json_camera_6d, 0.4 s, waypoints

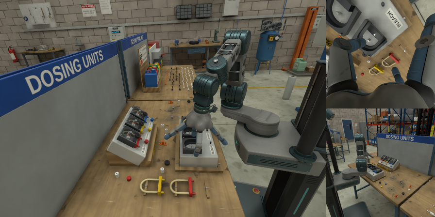R 137 147 702, -5 88 48, -9 47 -88, 104, tips 0 -62 158, 124 0 139, 0 62 158, -124 0 139. Base. Camera 612, -5 -88 -46
{"arm": {"position": [0.137, 0.147, 0.702], "rotation": [0.995, 0.087, -0.049, -0.085, 0.474, -0.876], "gripper": 0.104, "thumb": [0.000, -0.062, 0.158], "index": [0.124, 0.000, 0.139], "middle": [0.000, 0.062, 0.158], "ring": [-0.124, 0.000, 0.139]}, "base": [0.000, 0.000, 0.000]}

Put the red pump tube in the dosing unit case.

{"arm": {"position": [0.114, 0.232, 0.640], "rotation": [0.996, 0.077, -0.052, -0.082, 0.465, -0.881], "gripper": 0.105, "thumb": [0.000, -0.062, 0.158], "index": [0.124, 0.000, 0.138], "middle": [0.000, 0.062, 0.158], "ring": [-0.124, 0.000, 0.138]}, "base": [0.000, 0.000, 0.000]}
